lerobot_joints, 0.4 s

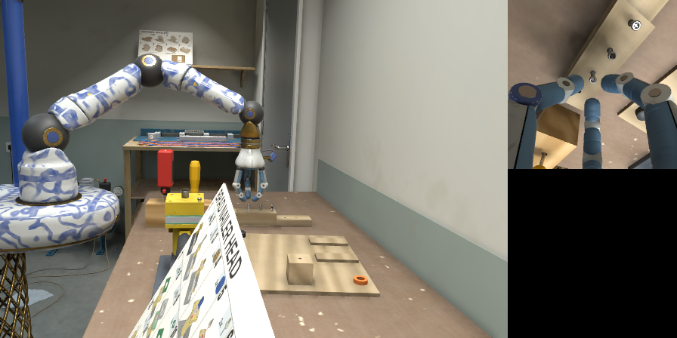R joints -35 53 -45 78 39 64 74, 608 78 89, 0 -1 -100, 1 -100 1, 21, tips 0 -19 147, 16 10 147, -16 9 147. Torso joints 573. Base. Camera 436 -1140 400, 15 97 -18, 99 -14 3
{"j1.pos": -34.8, "j2.pos": 53.2, "j3.pos": -45.5, "j4.pos": 78.5, "j5.pos": 38.9, "j6.pos": 64.3, "j7.pos": 73.8, "grip.pos": 15, "thumb_x.pos": 0.0, "thumb_y.pos": -18.6, "thumb_z.pos": 146.6, "index_x.pos": 16.2, "index_y.pos": 9.6, "index_z.pos": 146.5, "middle_x.pos": -16.3, "middle_y.pos": 9.3, "middle_z.pos": 146.9, "t1.pos": 572.9, "forward.pos": 0.0, "left.pos": 0.0, "turn_left.pos": 0.0}

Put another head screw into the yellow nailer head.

{"j1.pos": -34.2, "j2.pos": 54.4, "j3.pos": -44.6, "j4.pos": 78.9, "j5.pos": 39.6, "j6.pos": 62.6, "j7.pos": 73.2, "grip.pos": 15, "thumb_x.pos": 0.0, "thumb_y.pos": -18.7, "thumb_z.pos": 146.6, "index_x.pos": 15.7, "index_y.pos": 9.4, "index_z.pos": 146.4, "middle_x.pos": -16.4, "middle_y.pos": 9.3, "middle_z.pos": 146.8, "t1.pos": 572.9, "forward.pos": 0.0, "left.pos": 0.0, "turn_left.pos": 0.0}
